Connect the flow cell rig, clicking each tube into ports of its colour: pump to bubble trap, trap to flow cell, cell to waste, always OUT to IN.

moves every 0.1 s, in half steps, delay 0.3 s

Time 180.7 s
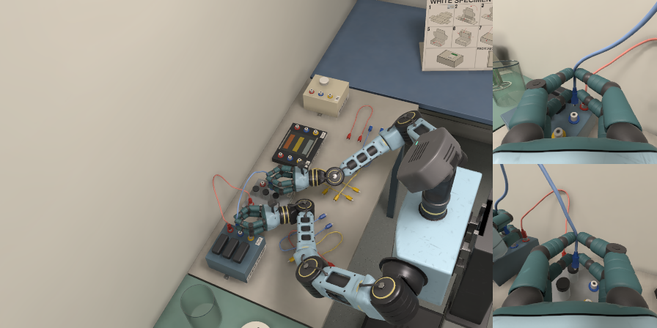C550 R472870534400502504504500600000t519495632i519511631m481512631r481490630e594842555 L445866490402491485484500599000t518507632i519491632m481489630r481511630e505846426

L503522495
L502522497
L502518497
L502514497
L500510496
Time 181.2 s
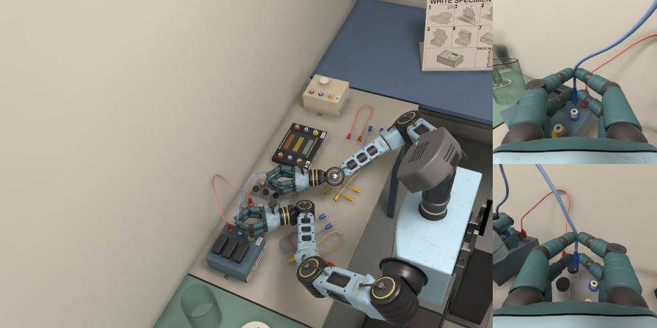C550 R472870534400502504504500600000t519495632i519511631m481512631r481490630e594842555 L445869490402491485484500599000t518507632i519491632m481489630r481511630e506847427

L500506496
L501504498502500494500
L503504499501498487500
L504504498502500482500
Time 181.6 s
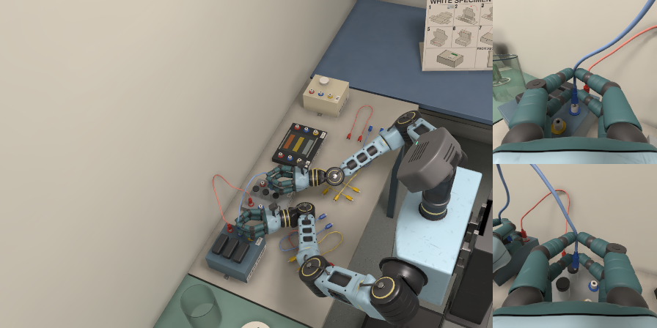C550 R472870534400502504504500600000t519495632i519511631m481512631r481490630e594842555 L445871490402491484484500599000t518507632i519491632m481489630r481511630e507848428

L506504499502500482500
L504508498
L503512499
L503518499500500496500
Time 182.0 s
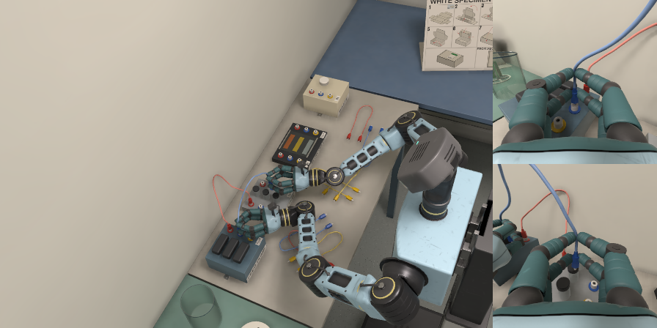C550 R472870534400502504504500600000t519495632i519511631m481512631r481490630e594842555 L445872490401496484484500599000t518507632i519491632m481489630r481511630e507848427

L506524499
L504528498
L503530499
L500522500
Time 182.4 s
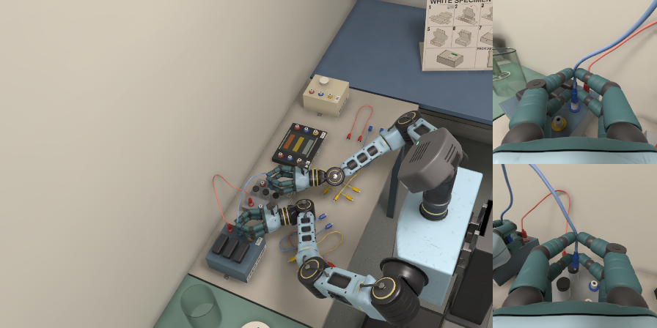C550 R472870534400502504504500600000t519495632i519511631m481512631r481490630e594842555 L445872490401500484484500599000t518507632i519491632m481489630r481511630e506848427

hold
L503520499
hold
hold
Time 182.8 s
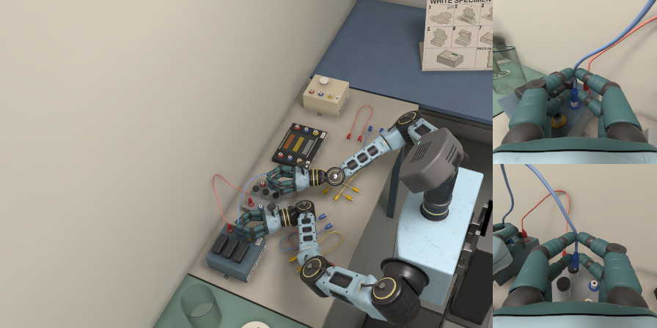C550 R472870534400502504504500600000t519495632i519511631m481512631r481490630e594842555 L445874490401500484484500599000t518507632i519491632m481489630r481511630e507848428

L501512498
L501504498
L501498498
L501496498
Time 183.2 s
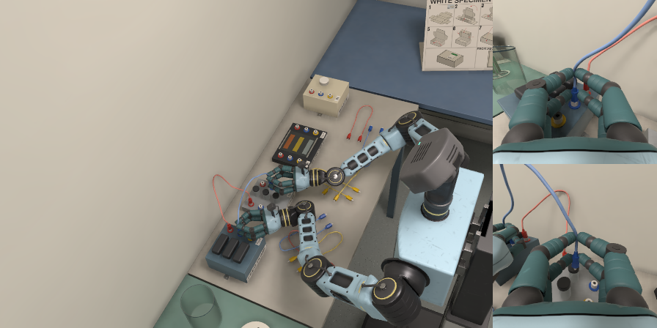C550 R472870533400502504504500600000t519495632i519511631m481512631r481490630e594842555 L445874490401500484484500599000t518507632i519491632m481489630r481511630e508848428

hold
hold
L504498498
hold
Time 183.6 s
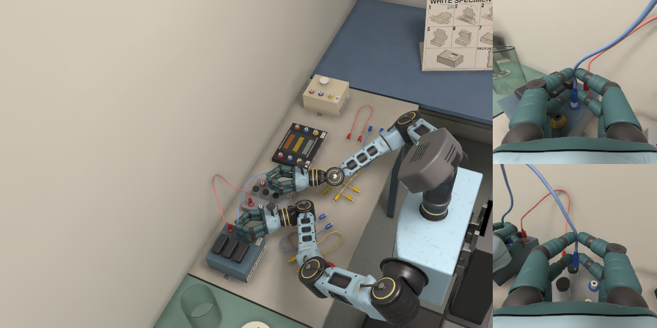C550 R472870534400502504504500600000t519495632i519511631m481512631r481490630e594842555 L445874490401501484484500599000t518507632i519491632m481489630r481511630e507848427

hold
L504496498
L504494498
hold
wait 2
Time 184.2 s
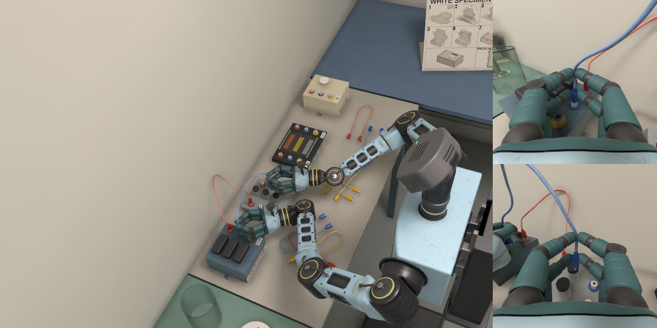C550 R472870534400502504504500600000t519495632i519511631m481512631r481490630e594842555 L445873490401502484484501599000t518507632i519491632m481489630r481511630e506848426

L504494498
hold
hold
L502498497
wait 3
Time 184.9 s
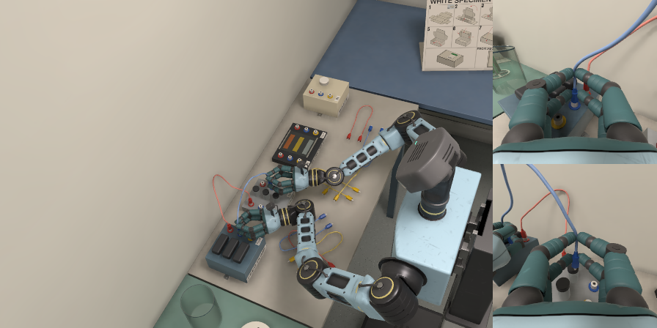C550 R472870534400502504504500600000t519495632i519511631m481512631r481490630e594842555 L445873490401502484484501599000t518507632i519491632m481489630r481511630e506848426

Lt500468477i500544462m500541467r500459467
Lt500480487i500531479m500529482r500471482
Lt500499496i500506494m500507496r500493496
Lt500509499i500492499m500494500r500505500
Lt500509500i500491500m500494501r500506501
L502498497t500510501i500490501m500494501r500506501
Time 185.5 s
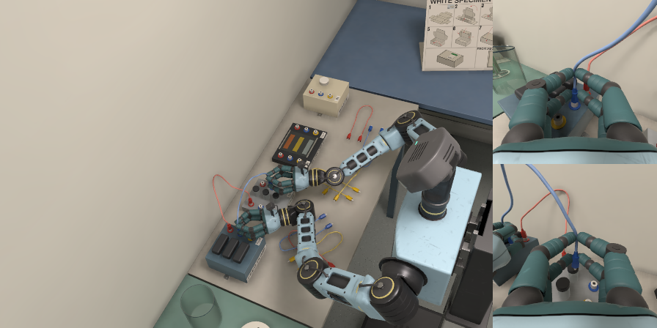C550 R472870534400502504504500600000t519495632i519511631m481512631r481490630e594842555 L445873490401502484484500599000t518507632i519491632m481489630r481511630e506848426

Lt500503501i500495501m500497501r500503501
Li500499500m500499500r500501500
R498498492498500499500 L508496498
R491496480497500498500 L523490501t500499500i500501500
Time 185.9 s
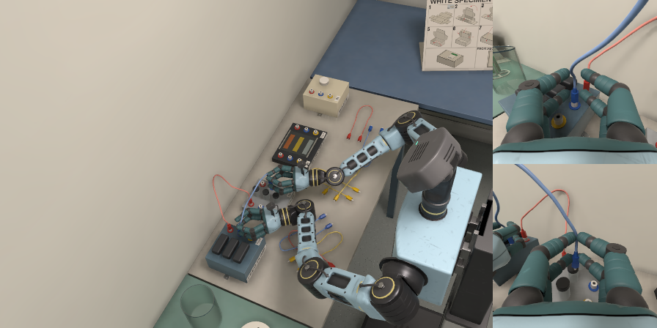C550 R472870534400502504504500600000t519495632i519511631m481512631r481490630e594842555 L445873490401502484484500599017t518517631i519484631m481484631r481516631e506848426

R487494473489504495500 L536484504501502503500
R484492473479508489500 L538484503498506506500
R483492478470512483500 L536486499496512510500t500504500i500496500m500496500r500504500
R483492478466512478500 L532490494495524516500
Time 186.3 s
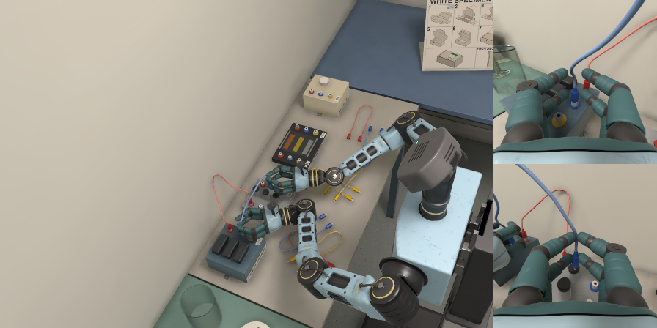C550 R471870533400502504504501600000t519495632i519511631m481512631r481490630e594842555 L447873490401502484484500599018t518517631i519483631m481483631r481517631e506848426

R485494479467514474500e460468507 L529490488496536521500m500497500r500503500
R483494478468518472500e447452509 L526486478495548523500
R483494475472524473500e435454501 L522482469494556520500
R483494470481534478500e429476485 L518476461491562511500
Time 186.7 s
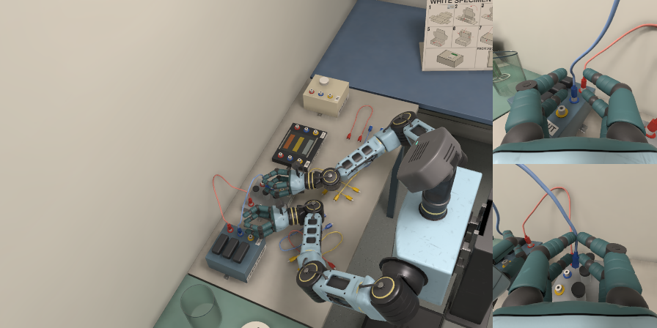C550 R468869529401511508510515598000t519495632i519511631m481512631r481490630e589841555 L453870491400497491491501600023t518520631i519481631m481480631r481520631e504849423

R484498466492542490500e425508464 L515472462490564501500
R487500465506548506500 L513468465488562490500
R488504466519552522500 L511468471486556484500
R490510475530552531500 L511468479487546480500
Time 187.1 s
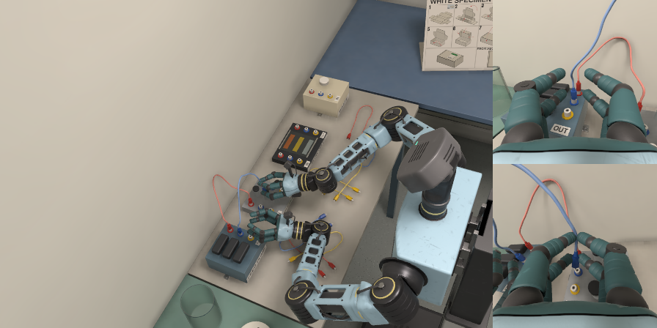C550 R465869526405527518526529592000t519495632i519511631m481512631r481490630e580835555 L457867488403487522521505598026t518521631i519479631m481479631r481521631e495848406

R493514481538552536500 L510468485491536480500
R496516488544550535500 L509470487495528482500
R498518492544548531500 L509474489497522486500
R499518494539548520500 L512474489501518491500
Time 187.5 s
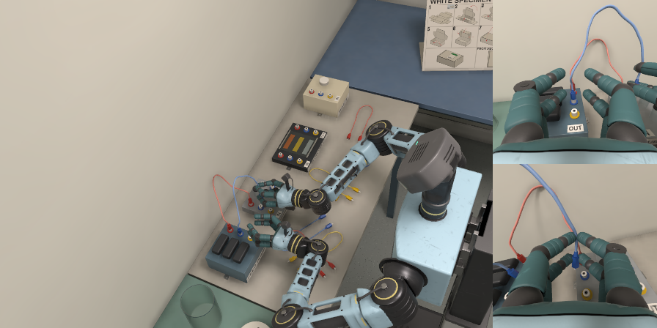C550 R463870522413518546549525583000t519495632i519511631m481512631r481491630e567842544 L459863484415497553552509585026t518521631i519479631m481479631r481521631e487837386

R498516496529548507500 L512476489506512494500
R497518498512544484500 L512478489511506498500
R494518498502538471500 L510482492513502499500
R496518500498526470500 L506488494
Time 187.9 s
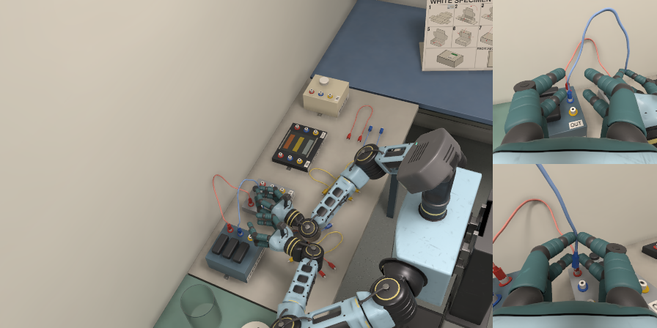C550 R462872521426493567565517574000t519495632i519511631m481512631r481491630e557850527 L460859482423505563564506577026t518521631i519479631m481479631r481521631e486831376

R499514502500516478500
R502508501
hold
hold
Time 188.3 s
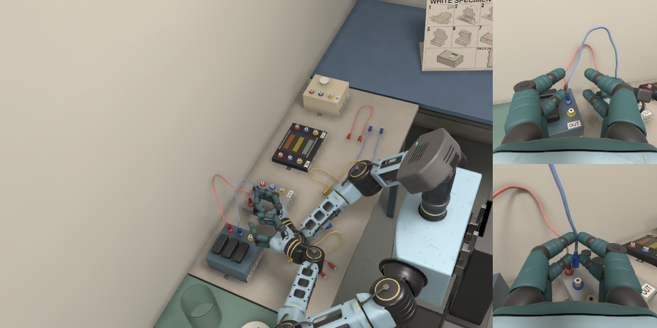C550 R461875521444491583582505556000t519495632i519511631m481512631r481491630e551851513 L461856480425503566566501575026t518521631i519479631m481479631r481521631e486830373

hold
hold
hold
R502500501 L505498503
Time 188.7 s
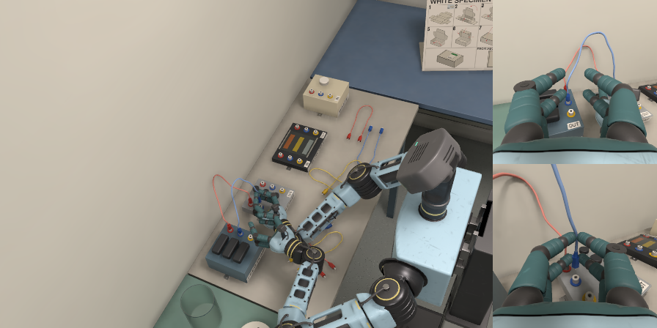C550 R461877521448495585585500552000t519495632i519511631m481512631r481491630e550851511 L461855480425502566566500575026t518521631i519479631m481479631r481521631e486830373

hold
hold
R503498502
hold
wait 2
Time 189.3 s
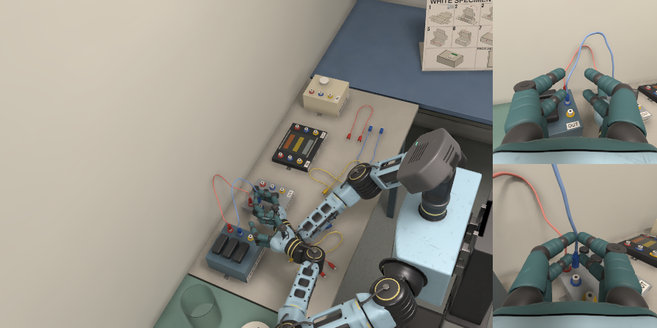C550 R460877521448495585585500552000t519495632i519511631m481512631r481491630e550851511 L462855481425502566566500575026t518521631i519479631m481479631r481521631e486830373

R503506502500502500500
R503516502
R504520500501502503500
R504520500
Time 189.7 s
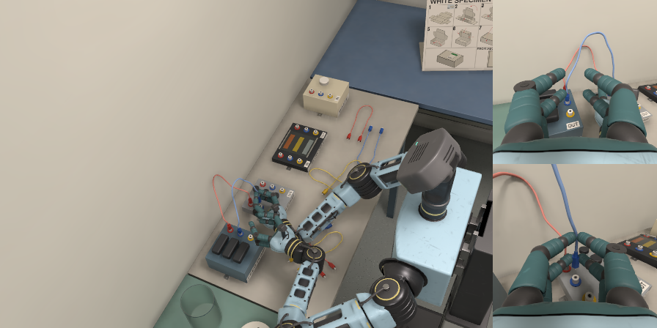C550 R460877521448495585585500552000t519495632i519511631m481512631r481491630e550851511 L462855481425502566566500575026t518521631i519479631m481479631r481521631e486830373

R503516499
R503512499500500500500
R503510502
R502508501498500499500
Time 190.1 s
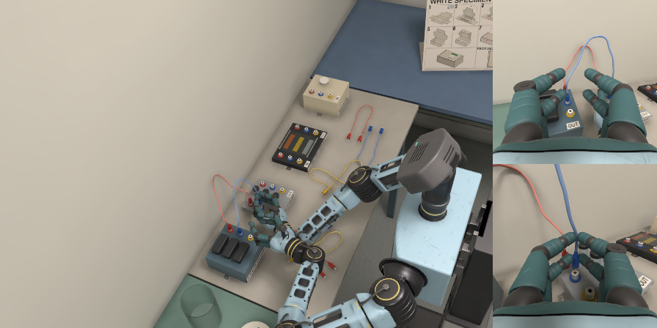C550 R461880521449494586586500551000t519495632i519511631m481512631r481491630e550851508 L462855481425502566566500575026t518521631i519479631m481479631r481521631e486830373

R503504499497500498500
R502502497493500496500
R502502497490500494500
R500504496490500494500
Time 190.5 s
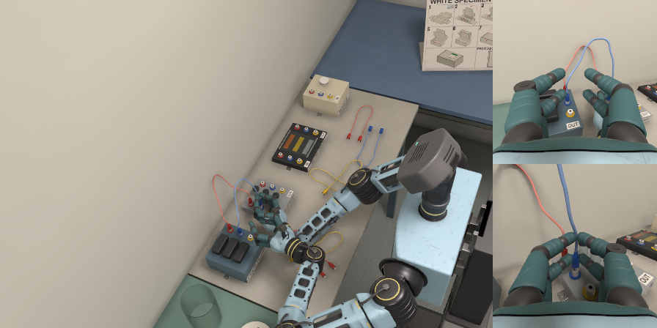C550 R461882521449494586586500551000t519495632i519511631m481512631r481491630e550852507 L462855481425502566566500575026t518521631i519479631m481479631r481521631e486830373

R500508496
R502510497494500498500
R502516497
R502522497
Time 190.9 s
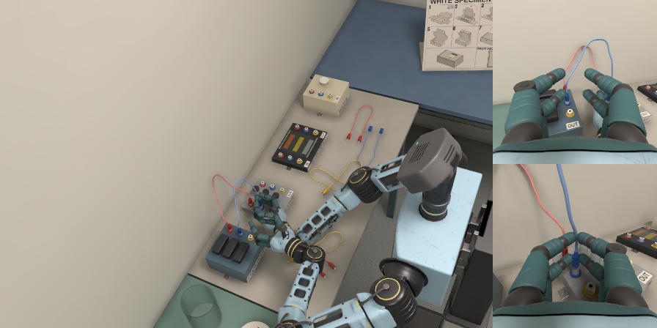C550 R460882521449500586586500551000t519495632i519511631m481512631r481491630e550852508 L462855481425502566566500575026t518521631i519479631m481479631r481521631e486830373

R502528497
R502530497
hold
hold
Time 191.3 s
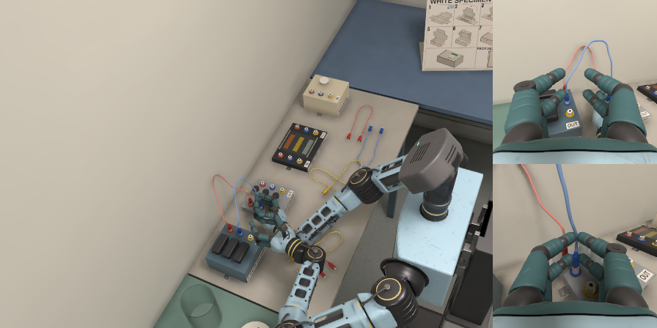C550 R460883521449500586586501551000t519495632i519511631m481512631r481491630e550852507 L462855481425502566566500575026t518521631i519479631m481479631r481521631e486830374

hold
R501516498
hold
hold
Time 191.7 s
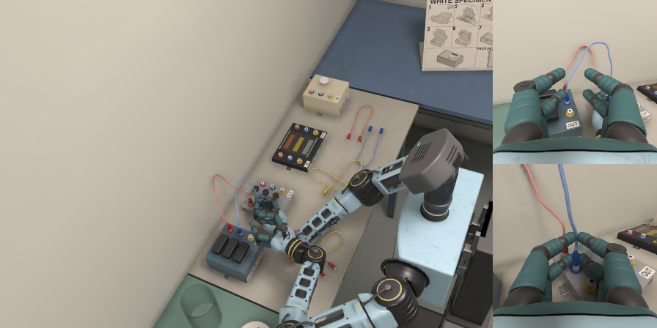C550 R460884521449500586586501551000t519495632i519511631m481512631r481491630e550852505 L462855480425502566566500575026t518521631i519479631m481479631r481521631e486830374

R503508499
R503500499
R502496501
R503494499498500499500
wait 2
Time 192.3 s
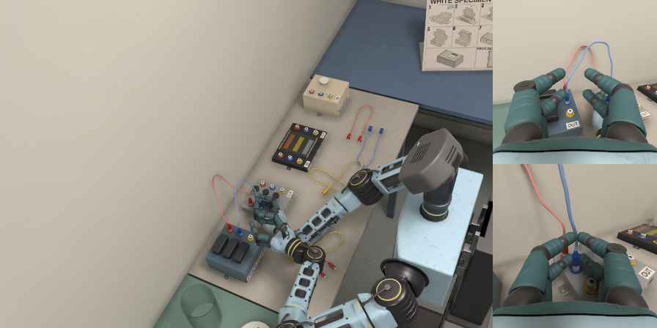C550 R460884521449501586586500551000t519495632i519511631m481512631r481491630e550852506 L462855481425502566566500575026t518521631i519479631m481479631r481521631e486830374

hold
hold
hold
R503498499
hold
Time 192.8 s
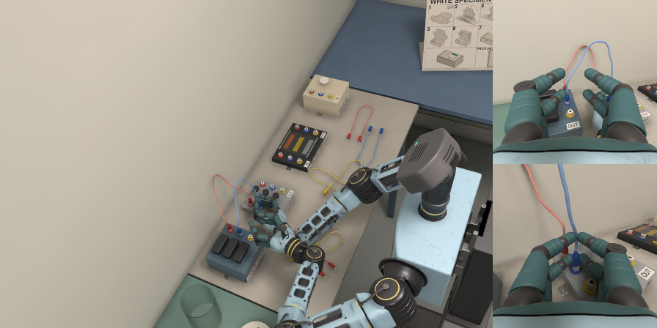C550 R460884521449502586586500551000t519495632i519511631m481512631r481491630e550852507 L462855481425502566566500575026t518521631i519479631m481479631r481521631e486830373

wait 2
Rt500531477i500456464m500458467r500540467
Rt500519487i500469480m500470481r500528482
Rt500499497i500492496m500492496r500505497
Rt500489500i500506500m500504501r500493501
Rt500489500i500508500m500505500r500492501
Rt500490500i500509501m500504500r500492501
Rt500496500i500504501r500496501
